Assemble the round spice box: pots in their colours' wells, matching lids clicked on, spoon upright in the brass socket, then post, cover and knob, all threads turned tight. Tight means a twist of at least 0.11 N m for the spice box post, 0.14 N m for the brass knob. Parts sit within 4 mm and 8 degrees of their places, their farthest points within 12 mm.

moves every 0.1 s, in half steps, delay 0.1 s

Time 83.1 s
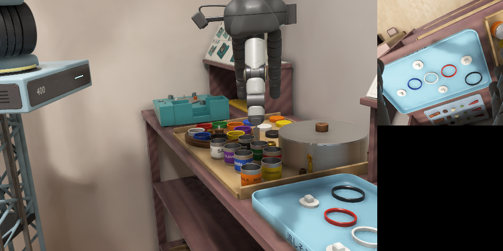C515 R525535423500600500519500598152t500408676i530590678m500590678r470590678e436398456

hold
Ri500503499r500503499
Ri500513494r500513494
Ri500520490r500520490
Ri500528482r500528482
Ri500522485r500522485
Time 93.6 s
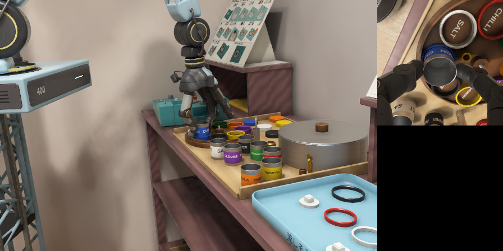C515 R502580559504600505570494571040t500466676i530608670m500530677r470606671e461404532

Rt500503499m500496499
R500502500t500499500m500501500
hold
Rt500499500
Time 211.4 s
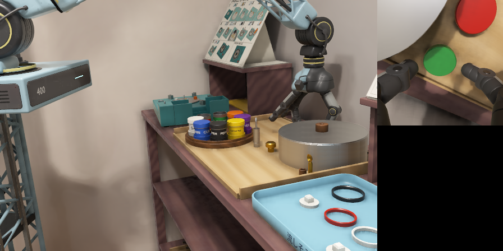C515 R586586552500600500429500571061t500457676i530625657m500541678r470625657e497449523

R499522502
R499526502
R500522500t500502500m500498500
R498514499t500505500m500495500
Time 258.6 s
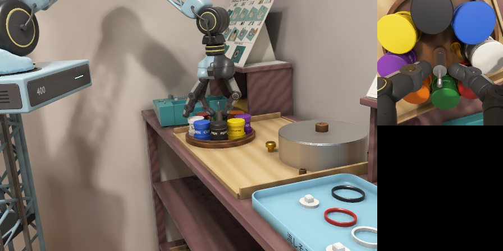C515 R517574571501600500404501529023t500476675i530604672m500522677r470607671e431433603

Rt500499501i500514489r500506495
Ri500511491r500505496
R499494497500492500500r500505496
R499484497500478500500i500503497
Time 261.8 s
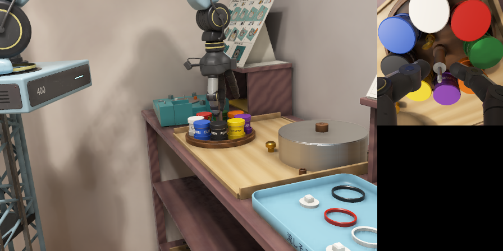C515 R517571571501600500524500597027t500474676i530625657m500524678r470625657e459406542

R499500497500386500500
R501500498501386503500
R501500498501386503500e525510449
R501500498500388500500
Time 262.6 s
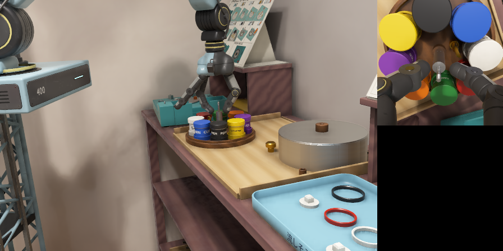C515 R517571571500600500402500518027t500474676i530625657m500524678r470625657e469409521

R500508500500444500500
R500518500500458500500
R500514500500476500500
R500504500
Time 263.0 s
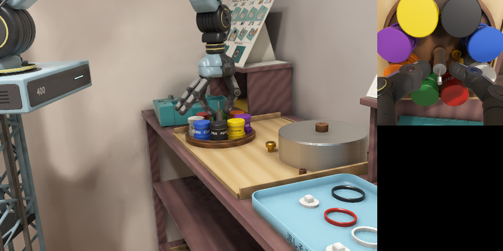C515 R517573571500600500404500474025t500475676i530625657m500523678r470625657e473412515

hold
Rt500502500m500498500
Rt500506500m500495500
R498502499m500495500
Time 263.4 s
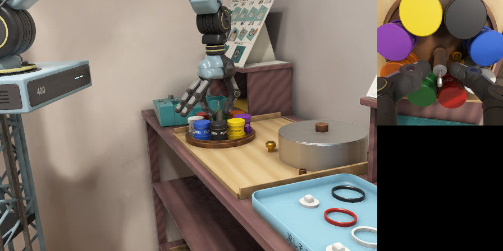C515 R517573571500600500405500470024t500475676i530625657m500523678r470625657e473413515

Rt500505500m500495500
Rt500501500m500495500
Rt500504498m500495498r500499501
R500500500t500511496i500496503m500485494r500494505
Rt500517493i500493506m500477489r500493506
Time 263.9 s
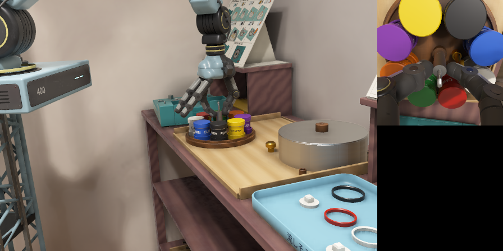C515 R517574571500600500405500470016t500479676i530625657m500518679r470625657e473413515

Rt500518492i500492507m500475488r500493506
Rt500518493i500492506m500475488r500492506
Ri500492506r500492506
Rt500517493i500492506r500492506
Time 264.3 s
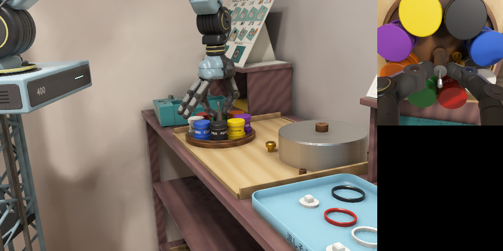C515 R517574571500600500405500470013t500481675i530617664m500517678r470617663e473413515

Ri500492505r500492505
Ri500492505r500492505
Ri500496502r500492505
Ri500495503r500492505
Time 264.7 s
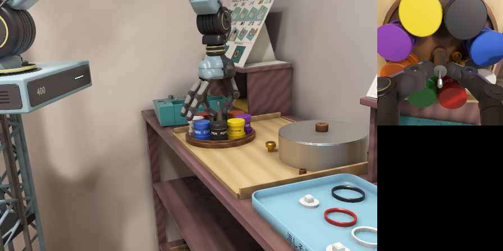C515 R517574571500600500405500470013t500481675i530606671m500517678r470607670e473413515

R500496500i500495503r500493504
hold
hold
R500496500501526498500
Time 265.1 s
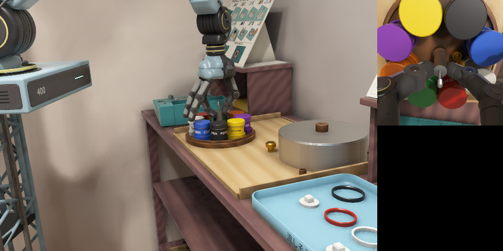C515 R517574571500600500405500470013t500481675i530601674m500517678r470599675e473413515

R500498500501556498500
R497498501500584500500
R497498501500600500500
R499498502500610500500e474482557
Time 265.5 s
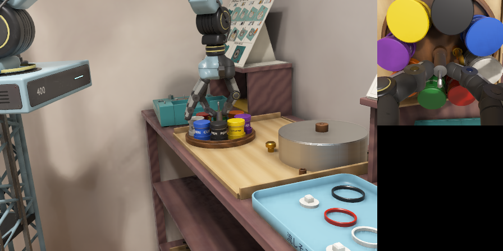C515 R517574571501600500400501495013t500481675i530601674m500517678r470598675e471411519

R497498501500614500500
R499498502500614500500
R499498502500614500500
R497498501500614500500
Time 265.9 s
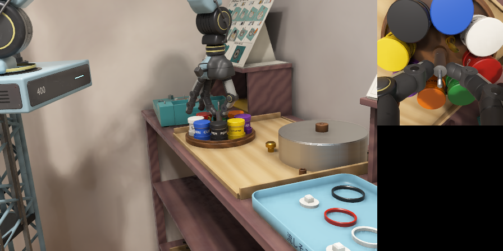C515 R517574571500600501426500567013t500481675i530601674m500517678r470598675e466408530

R499498502500616500500
R499498502500616500500e472496560
R499498502500614500500
R499498502499614502500
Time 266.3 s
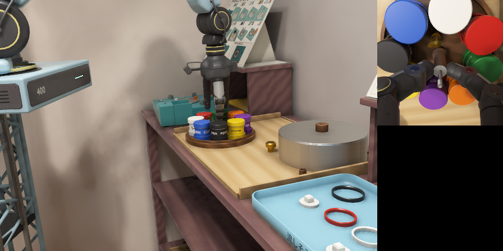C515 R517574571500600501509499600013t500481675i530601674m500517678r470598675e461407540

R499498502499614502500
R499498502498614499500
R499498502498614499500
R499498502500616500500
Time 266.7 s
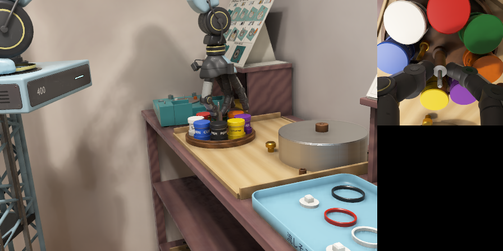C515 R517574571500600500579500562013t500481675i530601674m500517678r470598675e456408551

R499498502500612500500
R499498502500588500500e476508549
R499498502500560500500
R499498502500544500500
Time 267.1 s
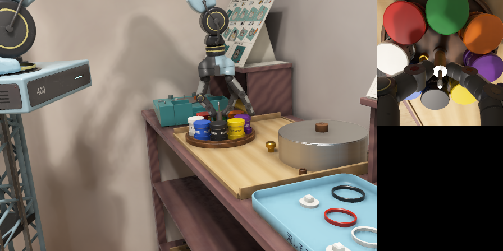C515 R517574571501600500600499491013t500481675i530601674m500517678r470598675e452409561

R499498502500538500500
R499498502500538500500
R499498502500538500500
R499498502499540502500
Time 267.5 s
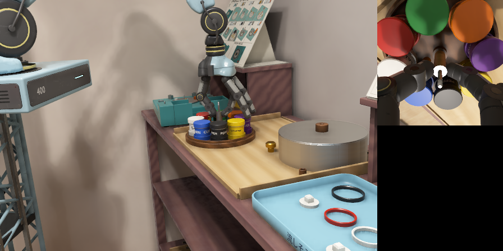C515 R517574571501600500594499465013t500481675i530601674m500517678r470598675e450410566

R501498503499540502500
R501498503500538500500
R500496500500538500500
R499498502500538500500
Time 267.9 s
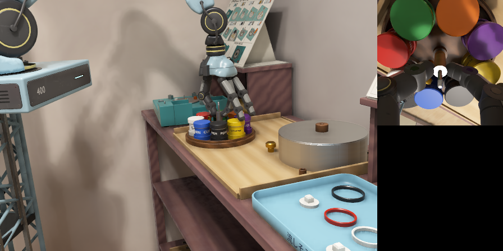C515 R517574571500600500577500437013t500481675i530601674m500517678r470598675e448412570

R499498502500540500500
R500496500500540500500
R502498501500540500500
R500498500500538500500
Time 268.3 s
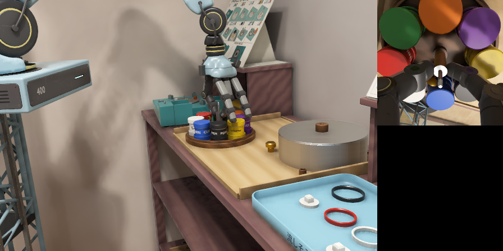C515 R517574571501600500559500419013t500481675i530601674m500517678r470598675e446413573

R500496500500538500500
R500496500500538500500e488510523
R500496500500540500500
R500496500500540500500
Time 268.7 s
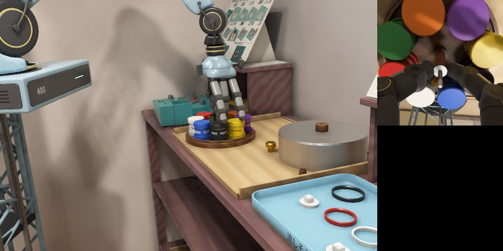C515 R517574571500600500531500405013t500481675i530601674m500517678r470598675e444415577

R500498500500540500500
R500496500500540500500
R500496500500538500500
R500496500500538500500
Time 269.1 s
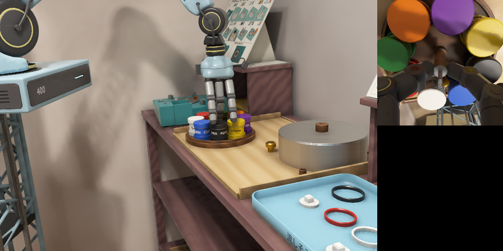C515 R517574571500600500502500400013t500481675i530601674m500517678r470598675e442417582

R500496500500540500500
R500496500500540500500
R500496500500540500500e487512520
R500496500500538500500
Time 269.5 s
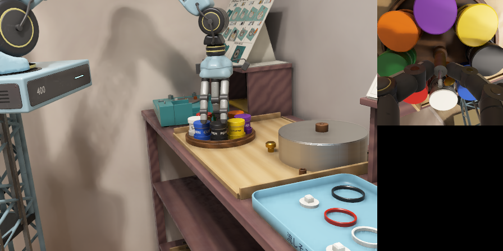C515 R517574571500600500473500404013t500481675i530601674m500517678r470598675e440419585

R500496500500540500500
R500496500501540498500
R500496500501540498500
R500496500500538500500
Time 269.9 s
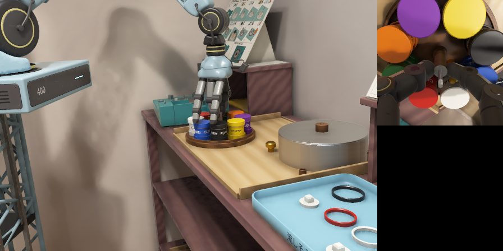C515 R517574571501600500447500415013t500481675i530601674m500517678r470598675e438422589

R500496500500540500500e489516521
R500496500500540500500
R500496500500540500500
R500496500500538500500
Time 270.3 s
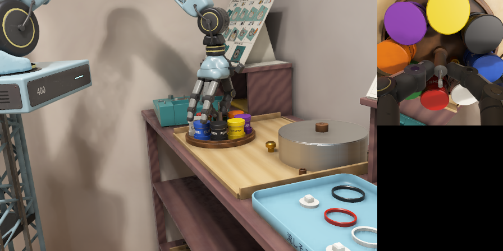C515 R517574571501600500425500434013t500481675i530601674m500517678r470598675e436425593

R500496500500540500500
R500496500500540500500
R500496500500540500500
R498496499501540498500t500516494i500499500m500473488r500499500e489514517
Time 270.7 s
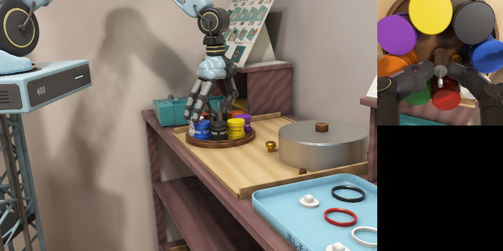C515 R517574571500600499409500458013t500481675i530601674m500517678r470598675e435427596

R498496499501540498500
R500496500500538500500
R500496500500536500500i500497501r500497501
R500496500500526500500
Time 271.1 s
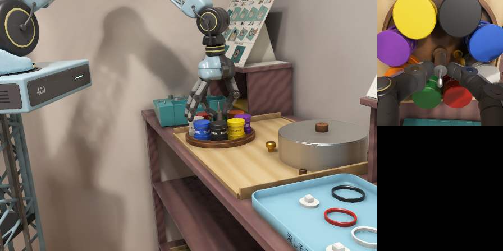C515 R517574571501600500401501485013t500481676i530599675m500517678r470597675e433430600

hold
Ri500497501
hold
Rt500513495m500478491
Rt500505498i500501500m500491497
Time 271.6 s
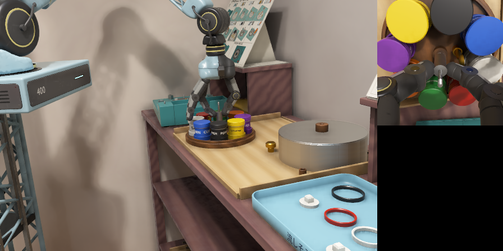C515 R517574571500600500400500497013t500481676i530594676m500517678r470595676e432431601

Rt500499500i500502499m500501500
hold
Rt500499500
Rm500500499
Rt500497499m500502499
Rt500494499i500508496m500505499r500509496
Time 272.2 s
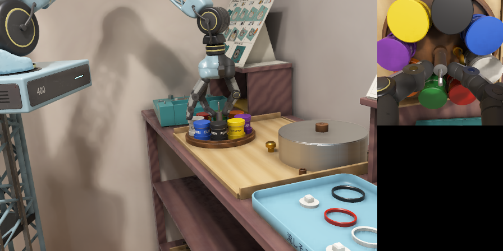C515 R517574571501600500400501496018t500479676i530596675m500520678r470595676e432431601

Ri500518490m500505500r500519490
Rt500496500i500520488m500503500r500520489
Ri500518488r500516490
Ri500512491r500510492
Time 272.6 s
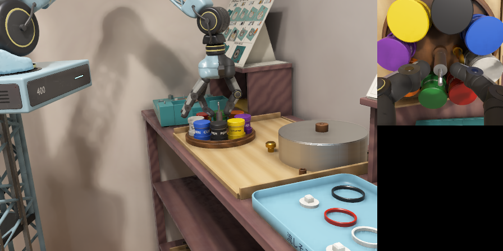C515 R517574571501600500400501496027t500474675i530613666m500524678r470613667e432431601

Ri500508493
Rr500505496
Ri500503497r500504497
R500500500500498500500r500505496
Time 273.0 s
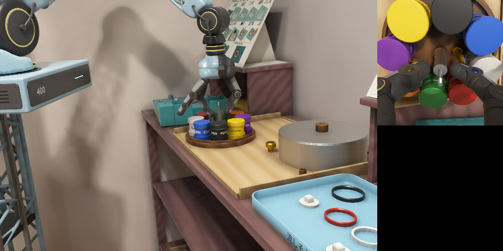C515 R517574571501600500400501496027t500473675i530623658m500524678r470618663e432431601

R500492500500486500500r500505496
R500482500500470500500r500505496
R499482497500454500500
R499492497500444500500e507480481
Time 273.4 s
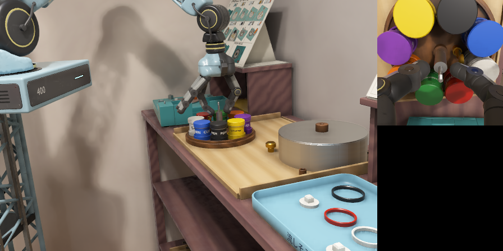C515 R517571571501600500402501482027t500473675i530624657m500524678r470623659e432429599

R500500500500428500500
R500502500500414500500
R501500498500406500500
R501498498500402500500
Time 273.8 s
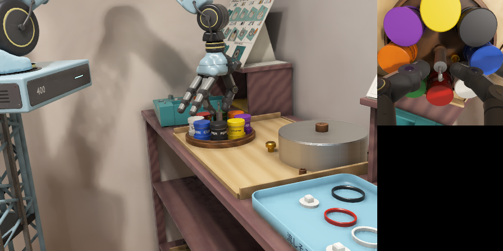C515 R517571571501600500425501434027t500473675i530624657m500524678r470625657e434424593

R499498502500410500500e516476463
R499498502500424500500
R500504500500440500500m500499500
R500514500500454500500t500504499i500498502m500492498r500497502
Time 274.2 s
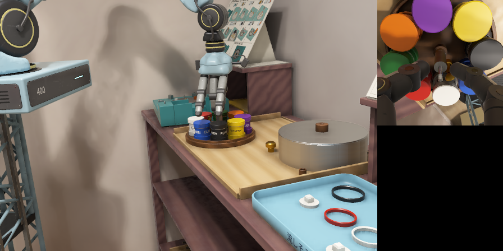C515 R517571571501600500475500403027t500473675i530624657m500524678r470625657e438418586

R501516498500470500500t500501500i500501500m500499500r500500499
Rt500504499i500499501m500495498r500499500
R500500500t500500501i500501499m500503501r500502498
Rt500499501m500502501
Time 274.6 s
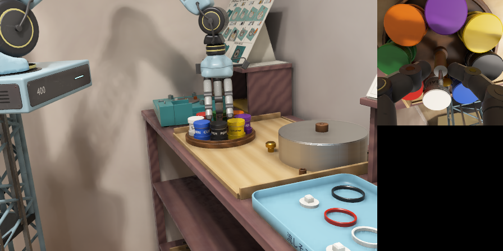C515 R517573571501600500493500400021t500476675i530624657m500520677r470623657e441417583

Rt500501501m500499501
Rt500504500m500496500
R498500499t500505500
Rt500505500m500499500
Rt500505500m500501500
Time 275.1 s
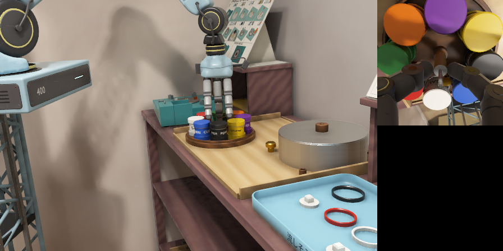C515 R517574571501600500493500400018t500478676i530625657m500520678r470624657e441417583

R500500500t500501500m500499500
Rt500506497i500497503m500489496r500499502
Rt500512495i500493506m500479492r500496504
Rt500516493i500493506m500473488r500493506
Ri500492506m500475489r500493506
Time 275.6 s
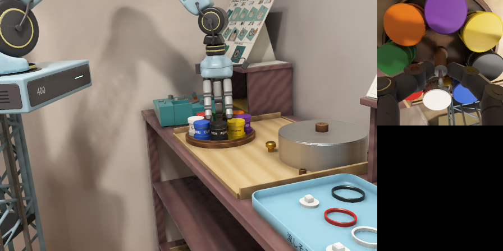C515 R517574571501600500493500400014t500481675i530621660m500518677r470623659e441417583

Rt500516493i500492506m500475489r500492506
Ri500492506r500492506
Ri500492505r500492506
Ri500492505r500492505
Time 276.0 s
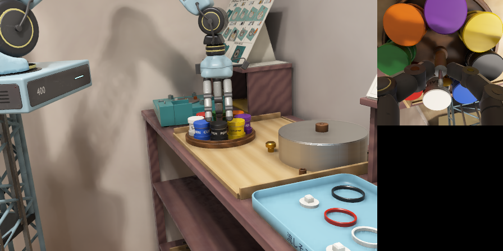C515 R517574571501600500493500400013t500481675i530613666m500518677r470615665e441417583

Ri500492505r500492505
R500500500500510500500i500492505r500492505
R500500500500524500500i500492505r500492505
R500498500500536500500i500493503r500492504
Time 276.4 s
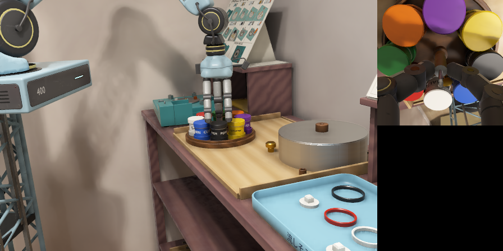C515 R517574571501600500488500401013t500481675i530603673m500518677r470604672e441418583

R500498500500540500500
R500500500500542500500
R500498500500542500500i500497501r500497501
R498498499500540500500
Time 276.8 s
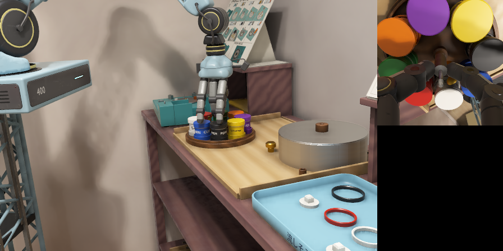C515 R517574571501600500461500408013t500481675i530597675m500518677r470597675e439420587

R498500499500540500500e489514521
R500498500500540500500
R500498500500540500500
R498500499501540498500
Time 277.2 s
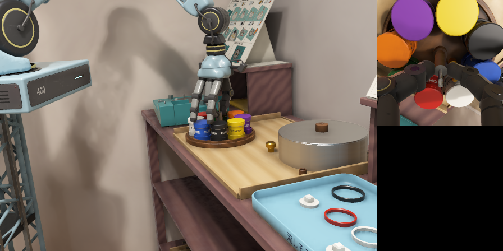C515 R517574571500600499436500423013t500481675i530594676m500518677r470595676e437423591

R498498499501540498500
R500498500500540500500
R500498500500540500500e491518522
R500498500500540500500
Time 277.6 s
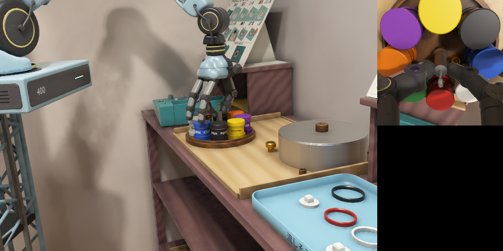C515 R517574571501600500419500441013t500481675i530594676m500518677r470595676e436425594

R498498499500540500500
R498498499500542500500
R497498501501542498500
R499498502500540500500
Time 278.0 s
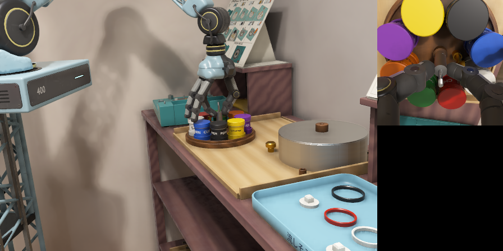C515 R517574571500600500404500471013t500481675i530594676m500518677r470595676e434428598

R500498500500540500500
R499498502500540500500e489516517
R497498501501540498500
R499498502500540500500
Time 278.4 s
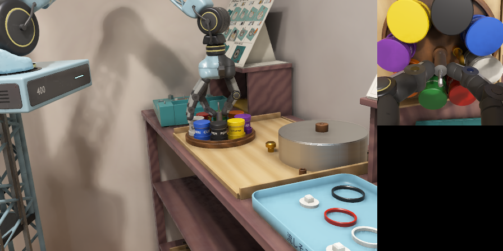C515 R517574571500600500400500500013t500481675i530594676m500518677r470595676e432431601

R499498502500540500500
R499498502500530500500
hold
hold
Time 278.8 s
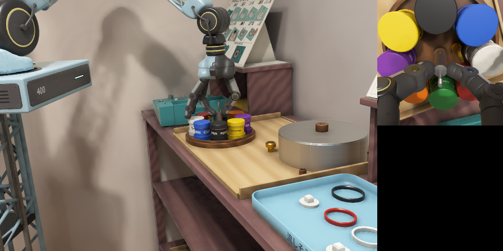C515 R517574571500600500403500523013t500481675i530594676m500517677r470595676e431434603

Rt500515494m500477490
Rt500507498m500488496
Rt500499500m500499500
Rm500501500
hold
R500500500t500500499m500501499
Rt500499499m500501499
Rt500497500m500504500
Rt500496500
Rt500497500m500502500
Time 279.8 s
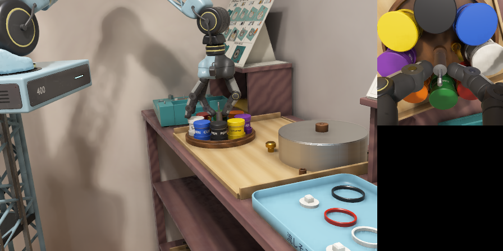C515 R517574571500600500403500524019t500478675i530594676m500520677r470595676e431434603

Ri500514493m500501500r500514493
Rt500499500i500517491m500501500r500517491
Ri500521488r500517490
Ri500518488m500501501r500515489
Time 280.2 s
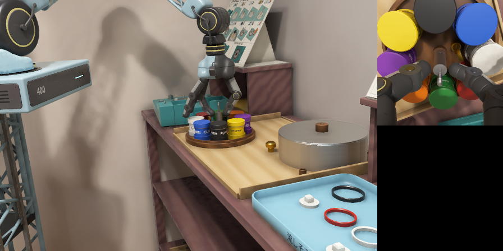C515 R517574571500600500403500524024t500475675i530604671m500523677r470605671e431434603

Rt500499501i500513490m500501501r500513490
Ri500508493r500510492
R500494500500492500500t500499500r500506495e497498501
R500484500500476500500i500503498e495488492
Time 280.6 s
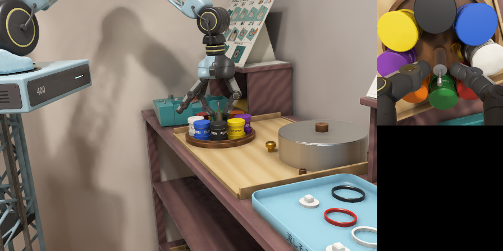C515 R517574571500600500403500524027t500474676i530622659m500524678r470622660e431434603

R500482500500458500500e498478485
R499490497500444500500r500501499e507476478
R501498498500430500500e513474475
R501500498500418500500
